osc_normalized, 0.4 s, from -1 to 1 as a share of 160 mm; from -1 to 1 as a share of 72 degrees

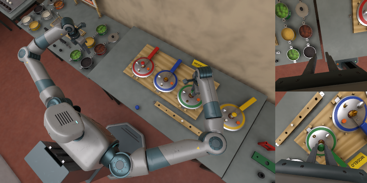R 671 -305 956, 0 0 -100, 80 60 -1, 28. L 475 501 1030, 1 -1 -100, -1 -100 1, 38. Base. Camera 216 -345 1961, 22 32 -92, 61 -78 -12

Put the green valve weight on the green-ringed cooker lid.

[0.000, -0.001, -0.089, 0.000, 0.000, 0.000, 1.00, 0.000, 0.000, 0.000, 0.000, 0.000, 0.000, 0.41, 0.000, 0.000, 0.000]
